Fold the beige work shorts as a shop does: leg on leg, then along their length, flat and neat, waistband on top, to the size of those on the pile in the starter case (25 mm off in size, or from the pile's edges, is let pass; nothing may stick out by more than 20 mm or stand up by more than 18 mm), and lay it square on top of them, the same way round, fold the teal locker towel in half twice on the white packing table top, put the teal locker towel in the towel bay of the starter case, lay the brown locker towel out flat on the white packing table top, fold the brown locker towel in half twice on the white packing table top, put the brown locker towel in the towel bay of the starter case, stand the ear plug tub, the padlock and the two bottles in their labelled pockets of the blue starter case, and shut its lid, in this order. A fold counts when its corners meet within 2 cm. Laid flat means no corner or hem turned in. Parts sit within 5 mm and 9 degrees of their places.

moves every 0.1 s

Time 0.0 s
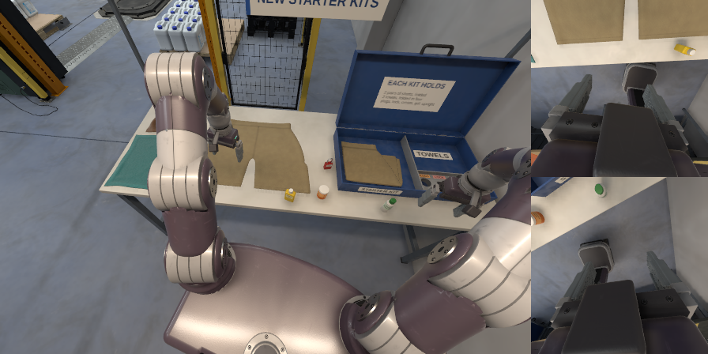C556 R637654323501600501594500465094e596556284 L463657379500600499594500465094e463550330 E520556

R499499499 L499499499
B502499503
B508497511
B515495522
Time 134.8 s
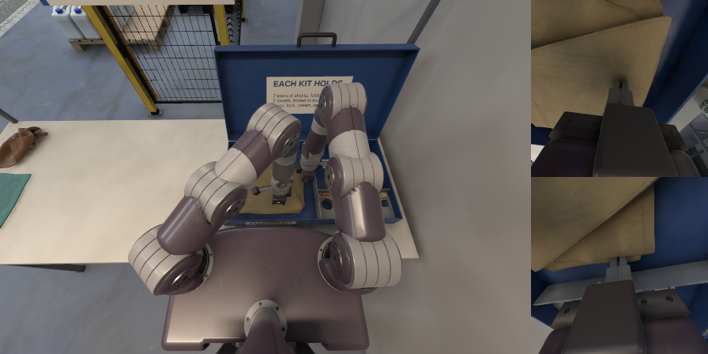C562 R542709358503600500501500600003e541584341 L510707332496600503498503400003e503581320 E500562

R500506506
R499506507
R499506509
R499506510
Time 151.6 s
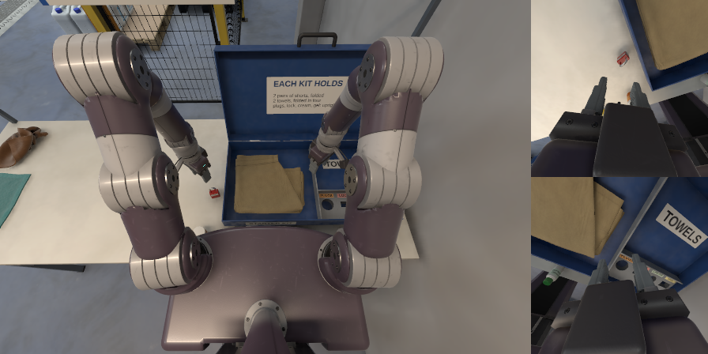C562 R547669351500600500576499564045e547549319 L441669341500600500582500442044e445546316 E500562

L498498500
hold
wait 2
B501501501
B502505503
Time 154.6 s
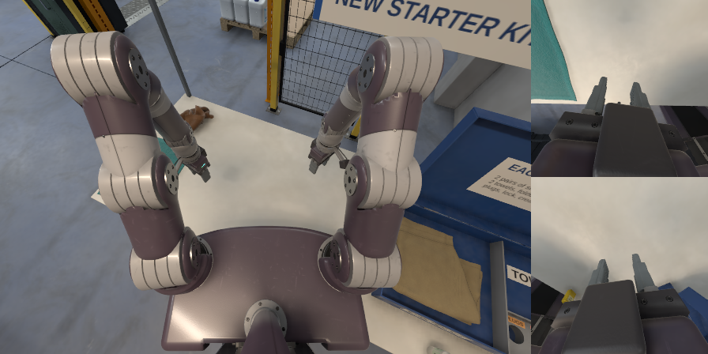C562 R547669351500600500576500564045e547549319 L441669341500600500582500443044e444546315 E500562

B525568535
B524567534
B524565533
B524564533
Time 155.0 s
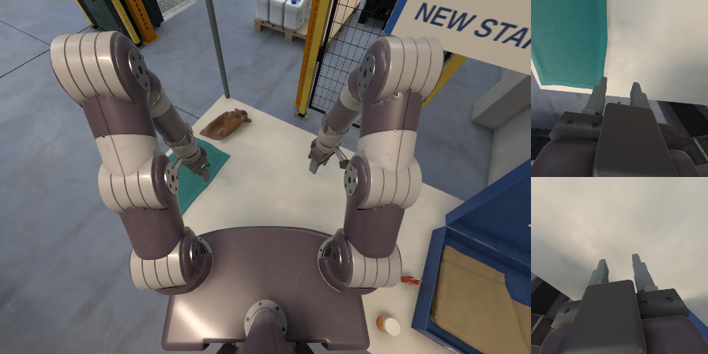C562 R547669351500600500576499564045e547549319 L441669341500600500582500443044e445546315 E500562

B523561532
B523559531
B521556529
B520554527
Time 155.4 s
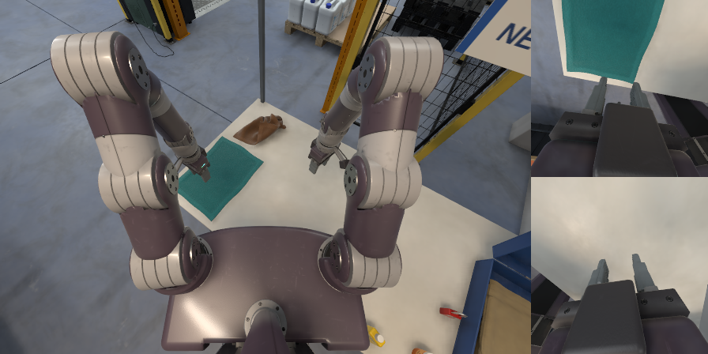C562 R547669351501600500576499564045e547549319 L441669341500600500582500443044e445546315 E500562

B519550526
B518548525
B517544522
B516539520
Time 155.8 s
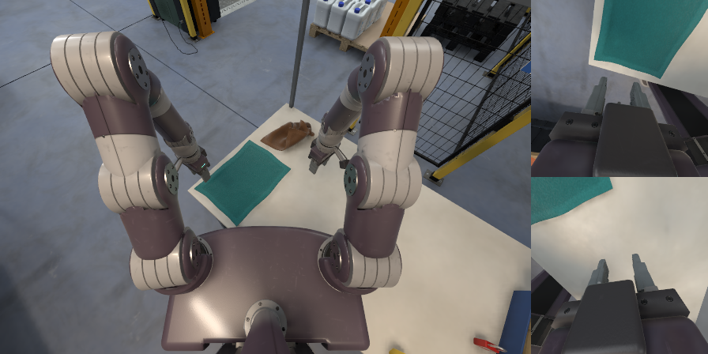C562 R548669351501600500576499564045e547549319 L441669341500600500582500443044e445546315 E500562

B514536519
B512532516
B511528514
B509522512
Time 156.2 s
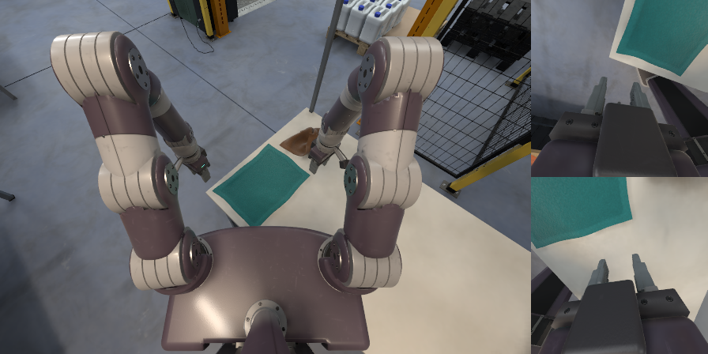C562 R548669351501600500577499564045e547549319 L441669341500600500582500443044e445546315 E500562

R502500499 B507518510
B505514507
B504510505
hold
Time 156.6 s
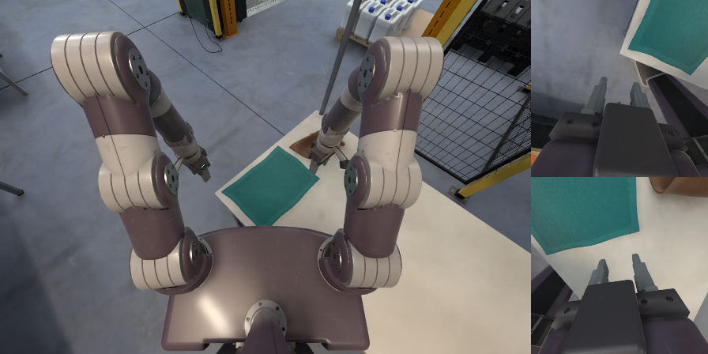C562 R548669351501600500577499564045e547549319 L441669341500600500582500443044e445546315 E500562

hold
hold
R501500501500503500500 L505501498
R498500503500506500500 L507503497500501500500
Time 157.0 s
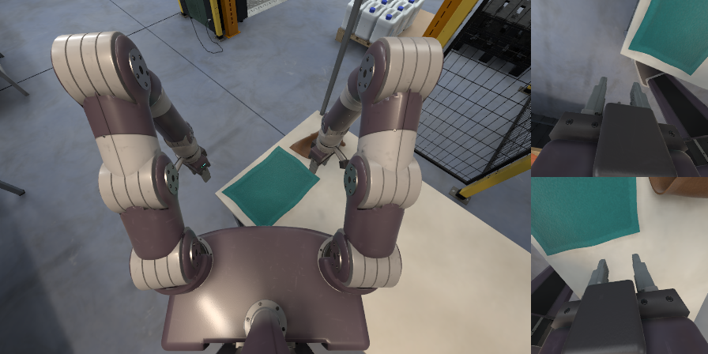C562 R547669352500600500578499563045e546550320 L442669341500600500582500443044e444546316 E500562

R497500504500507500500 L508505497
R498501505500508500500 L509505496500501500500
R498502505500510500500 L512506495500502500500
R498502505500511500500 L513507495
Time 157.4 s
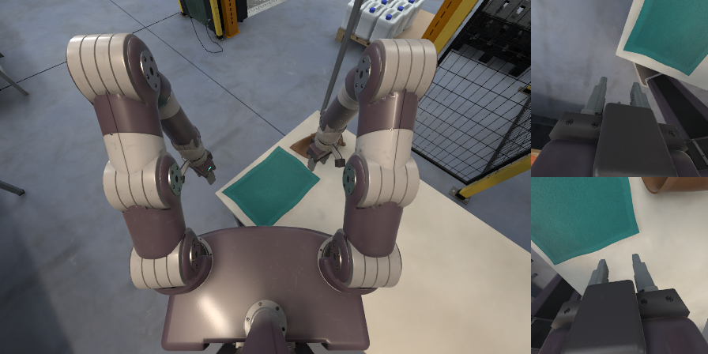C562 R546670354500600500585500552045e546551321 L446672340500600500581500441044e448547318 E500562

R497503506500511500500 L513508495500502500500
R497504508501512500500 L513508495
R497505508501513500500 L514509494500502499500
R497506508500513500500 L515509494
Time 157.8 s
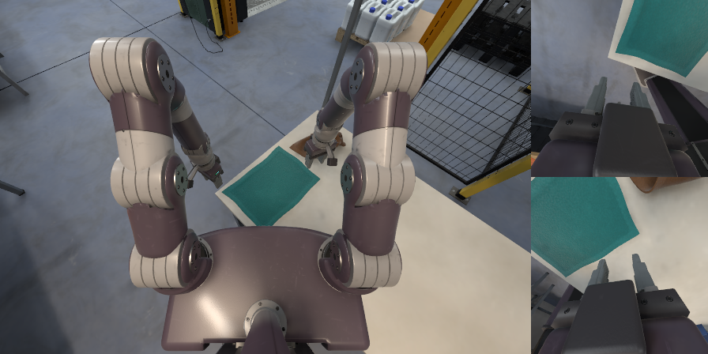C562 R545672358500600500593500536045e545553323 L452676338500600500579500439044e452550321 E500562

R496507508500514500500 L515510494500502500500
R496508508501515500500 L515511495500502500500
R496509508501515500500 L515511495501502500500
R496510509500515500500 L515512494501502500500
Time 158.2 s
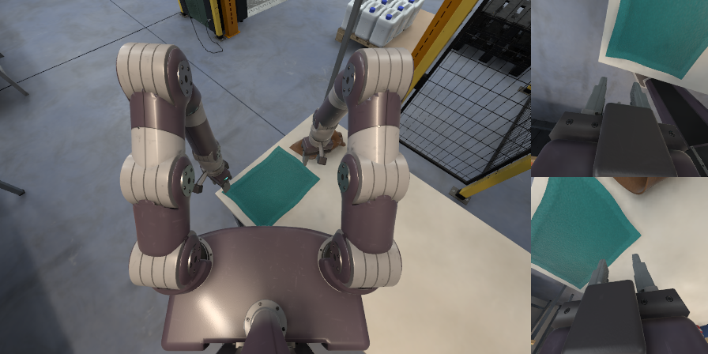C562 R543676362500600500599500514045e544558327 L458681336500600500577500437044e457554324 E500562

R496511510500515500500 L515512494500502500500
R495512510500515500500 L515513495500502500500
R495512509501515500500 L514513495500502500500
R496513509501515500500 L514513495500503500500
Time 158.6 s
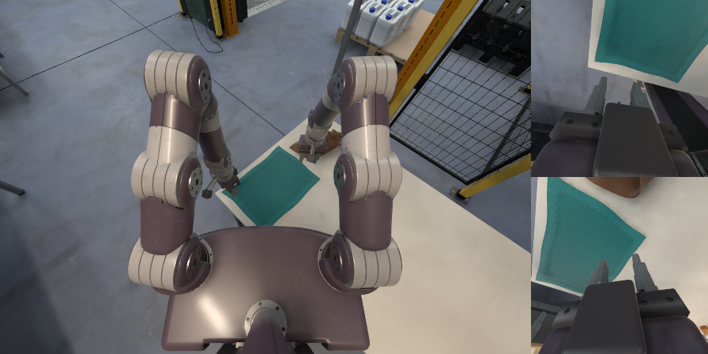C562 R541681366500600500600500490045e543564331 L465687333500600500575500434044e464559327 E500562

R496513509501515500500 L513513494
R495513509501515500500 L513513494501502500500
R495513509500515500500 L513513495501502500500
R496513509500514500500 L512514496500502500500
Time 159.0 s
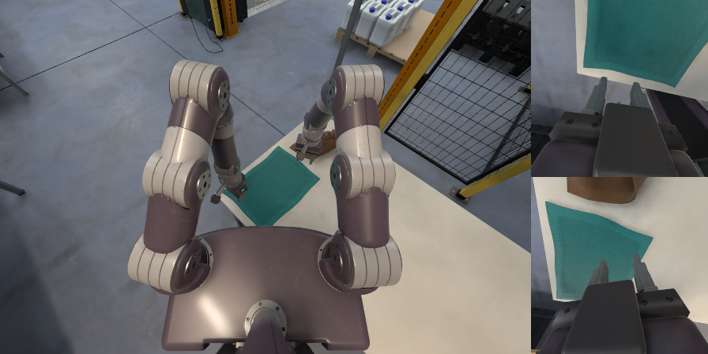C562 R539688371500600499595499467045e541571335 L471693331499600500573501432044e471565329 E500562

R496514509501514500500 L511514496
R495515509501514500500 L510513496500502499500
R495516508501513500500 L509513495
R496517508501512500500e499510505 L509513496501501500500e494517457
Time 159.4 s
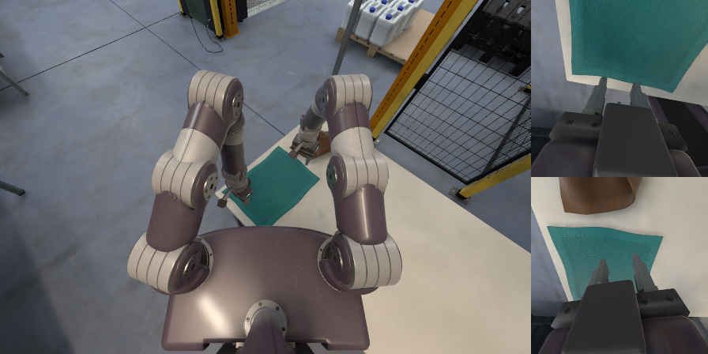C562 R538695375500600500586500448045e540578338 L475699330500600500572500430044e476572331 E500562

R496517507501511500500e499510503 L509512496501501500500e492516455
R496517506500510500500e498519506 L508514491500502500500e494518460
R496516506500510500500e499513503 L508518488e499521472
R497515505501509500500e498518504 L506513492e503515490
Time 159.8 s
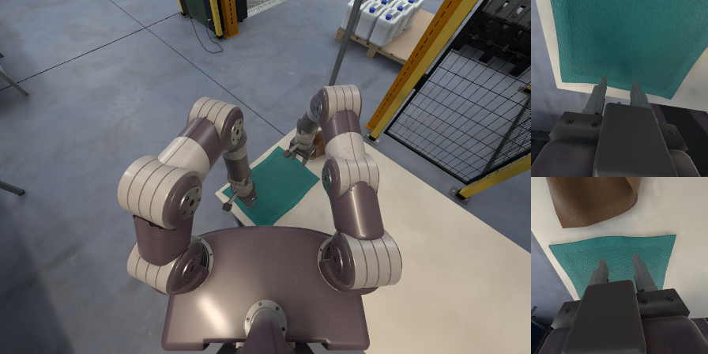C562 R536703378500600500576500435045e539587341 L479706329500600500570500429044e475579320 E500562

R498513506501508500500e499509501 L505508497500501501500e504509497
R498512504500507500500e499514502 L504507498e503508498
R498505502 L502503499e503505499
Le500502499
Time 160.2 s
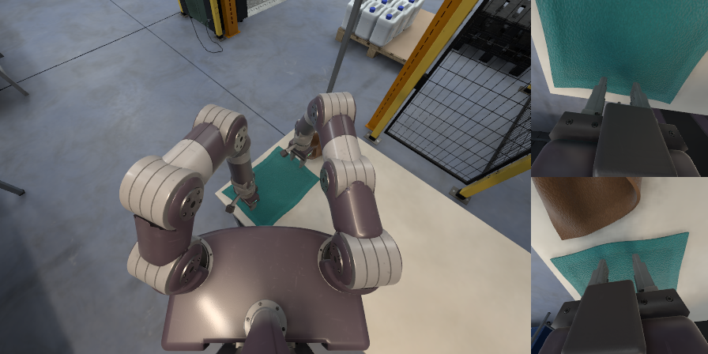C562 R535707380500600500569500428045e538592341 L480708328500600500570500428044e476581319 E500562

L500499498
R500499499
Le501500502
Le502500505
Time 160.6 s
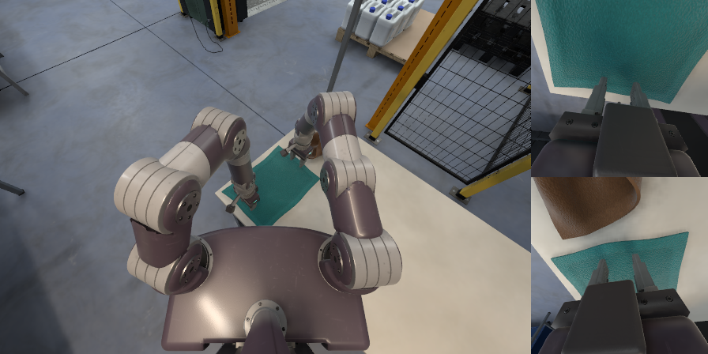C562 R535707380500600500569500428045e539591342 L481707328500600500570500428044e476581317 E500562

Le502499506
Le502499506
R499499499 L499499499e501500505
Le501500505
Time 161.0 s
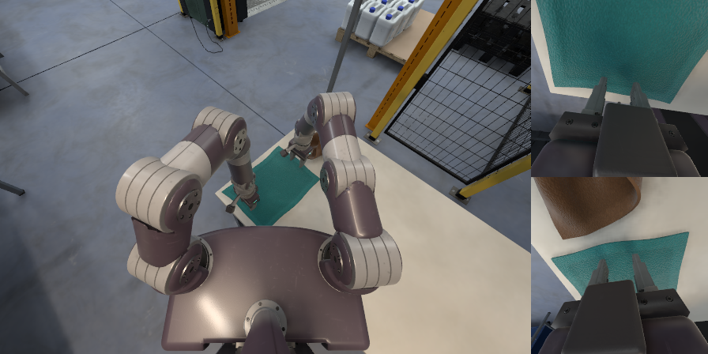C562 R535708381500600500569500428045e539592342 L480708328500600500570500428044e476582318 E500562

R499499500 L499500499
hold
hold
hold
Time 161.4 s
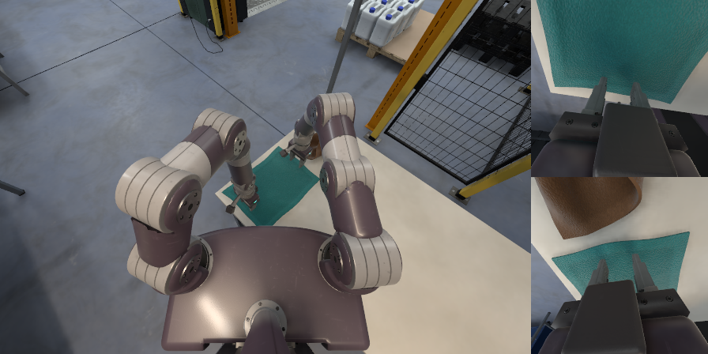C562 R535708381500600500569500428045e538592342 L480709328499600500570501428044e476582317 E500562

R500502499 L500502499
R499506499 L500506499
R499508499 L499508499
R499509500 L499509499
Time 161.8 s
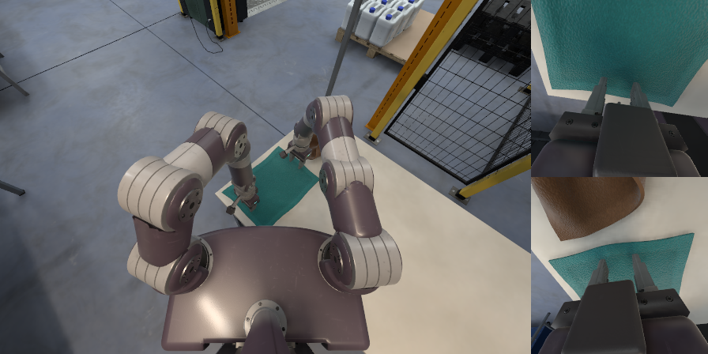C562 R535711381500600500569500428045e538595342 L480712328499600500570500428044e476584318 E500562

R499510500 L500509499
R499510499 L500509499
R500508499 L500508499
R500507499 L500506499
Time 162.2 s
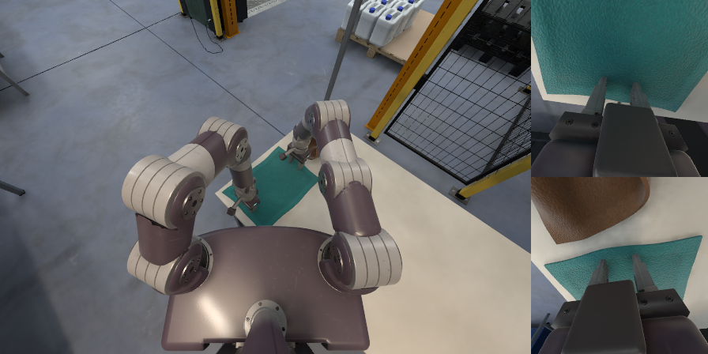C562 R535714381500600500569500428045e538599343 L481715328499600500570501428044e476588318 E500562

L499505499
R500506499
hold
hold
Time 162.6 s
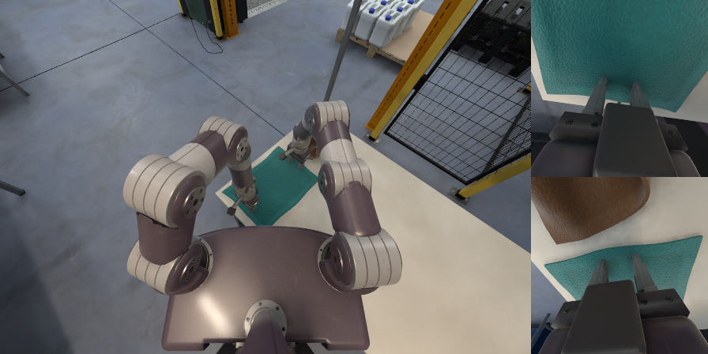C562 R535714382500600500569500428045e538599344 L480715329500600501570501428044e476588320 E500562

R500506499500500500495 L499504499500500500496
R500506499500500500490 L499504499500500500490
hold
R500505498499500500495 L500503500499500500496
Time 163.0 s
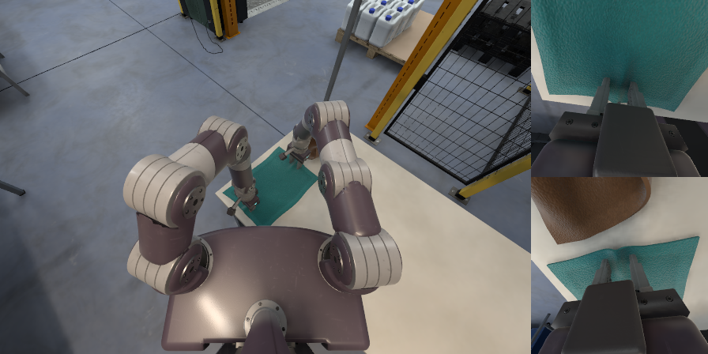C562 R534714382500600501569501428031e538599344 L480715329500600501570500428031e476588320 E500562

hold
R500506498499500500494 L499503500500500500495
hold
R500505498500500500496 L499503500500500501495
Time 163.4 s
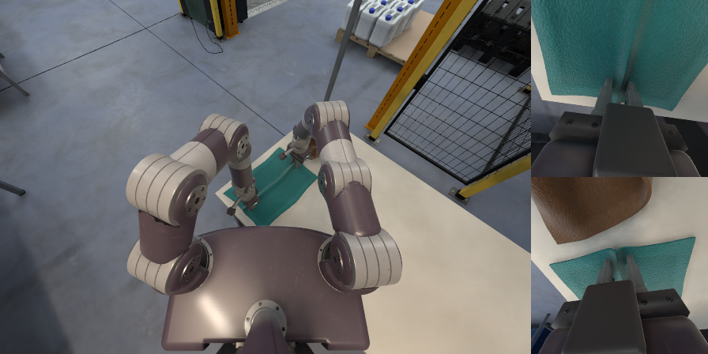C562 R534714382500600500570500428022e538599344 L480715329500600500570500428021e477588321 E500562

hold
R501505498499500500494 L500503500500501500495
hold
R500506498500500500495 L499503500500500500495
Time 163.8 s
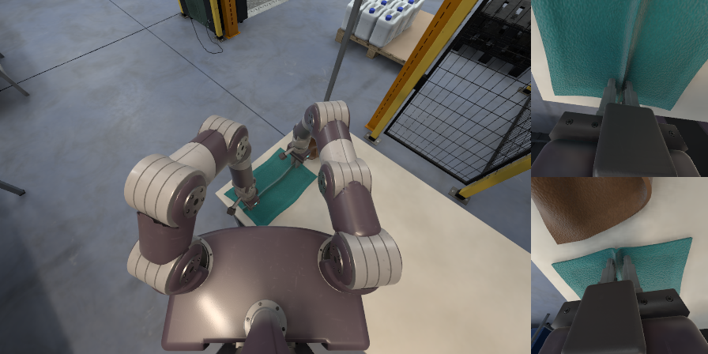C562 R535714382500600500570500428012e538599344 L481715329500600500569500428012e477588320 E500562

hold
R501505498499500500494 L500503499500500500494
R501505498499500500494 L500503499500500500494
hold
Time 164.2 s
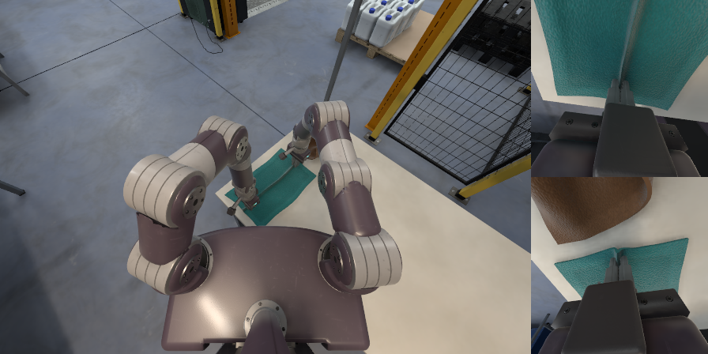C562 R535714382500600500570500428006e538599344 L481715329500600500569500428005e477588319 E500562

hold
hold
R500505497500500500490 L499503499500500500490
hold
hold
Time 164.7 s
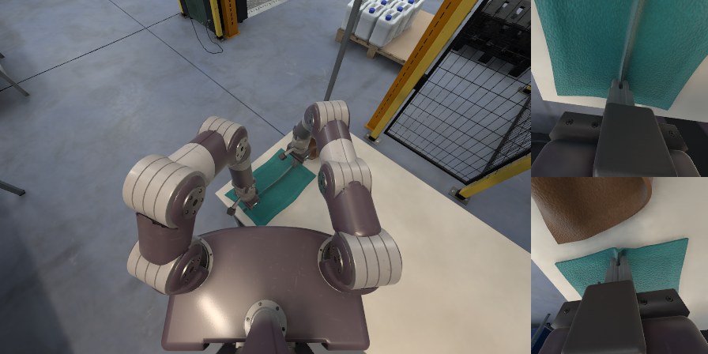C562 R534714382500600501570501428004e538599343 L480715329500600501569501428004e476588319 E500562

hold
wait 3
R501499497 L500497499
R501493497 L500490499
R501486498 L499484499
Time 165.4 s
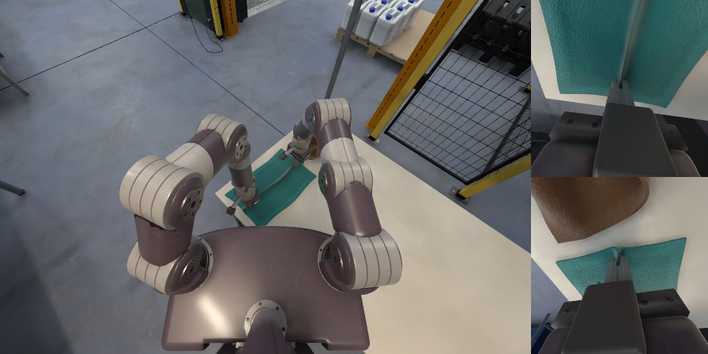C562 R535712381500600500570500428004e538597342 L480712328500600500569500428004e476586318 E500562

R500480498 L499480498
R500477498 L499478498
R500476499 L499477499
R501474499499501500500 L499475500499501500500
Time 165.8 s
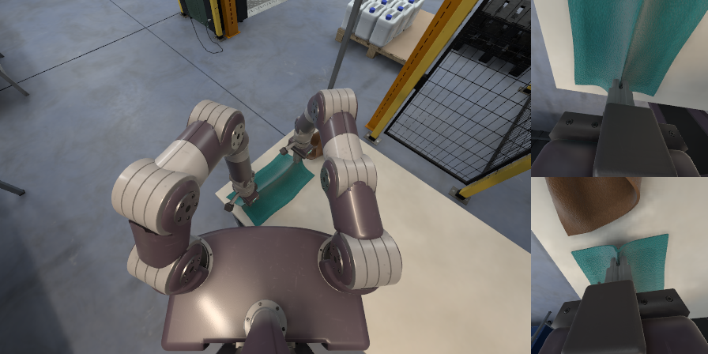C562 R535702381500600501569500428004e538589341 L480702328500600501569501428004e476577318 E500562

R502472498499502500500e501489499 L498473500499502500500e501473507
R502471497500503500500e502478493 L497472500500503500500e500472506
R503470496500503500500 L496471501500503500500
R503471496500504500500 L495473504500505501500
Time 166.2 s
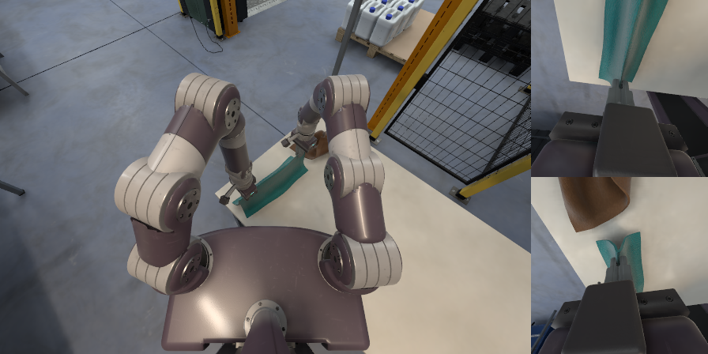C562 R536689380500600500566500425004e539578338 L479689329500600501566501425004e475564318 E500562

R502474496500507500500e501490497 L494475507499507501500e496477508
R503476497500509500500e503483493 L492476512499509500500e493479510
R504477499500511500500 L489477519500512500500
R504477500500512500500 L486479525500512500500
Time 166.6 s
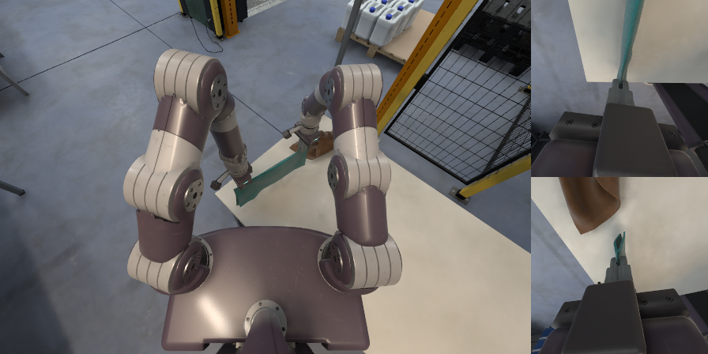C562 R537679379500600500555501417004e540569334 L475679336500600500554500416004e471554319 E500562

R504480499499512500500 L485481528500512501500
R504483499499512500500 L486483531500512501500
R504486501500512500500 L486487531501511501500
R503489502502511500500 L487490530502511501500
